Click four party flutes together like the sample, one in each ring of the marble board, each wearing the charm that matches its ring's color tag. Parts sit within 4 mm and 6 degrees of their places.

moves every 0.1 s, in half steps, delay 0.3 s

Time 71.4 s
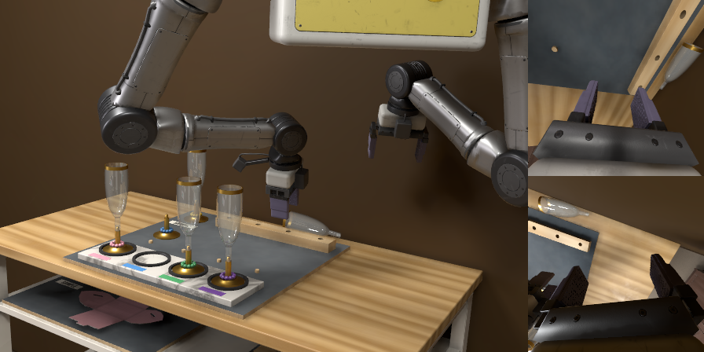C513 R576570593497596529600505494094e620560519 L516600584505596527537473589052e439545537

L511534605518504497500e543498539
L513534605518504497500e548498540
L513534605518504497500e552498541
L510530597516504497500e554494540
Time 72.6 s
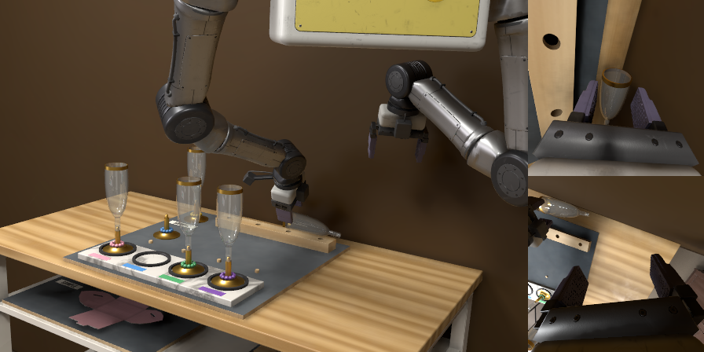C513 R576570593497596529600505494094e620560519 L522616633511585551541449576052e463543557

L501502502
L501506502
L502514508
L502524514
L503526518
L504520513
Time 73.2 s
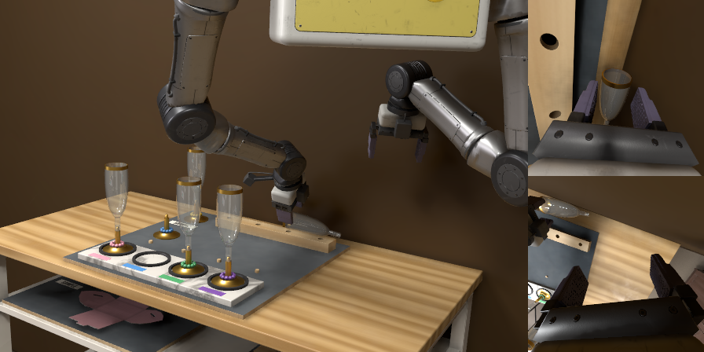C513 R576570593497596529600505494094e620560519 L522617634511585551541449576052e464544557

L502510508502502499490
L501504504
L498504501500500500500
hold
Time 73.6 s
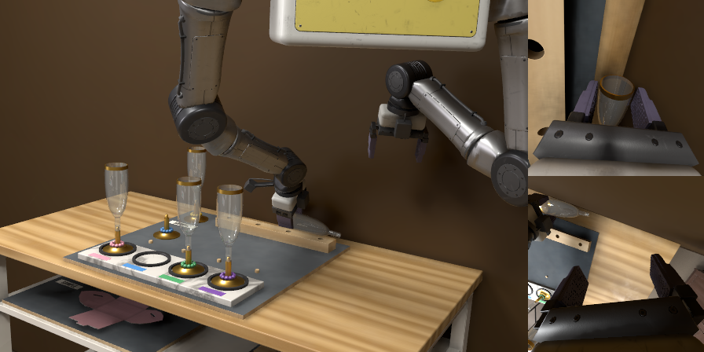C513 R576570593497596529600505494094e620560519 L523622637511585551541449576052e469544559

hold
hold
hold
hold
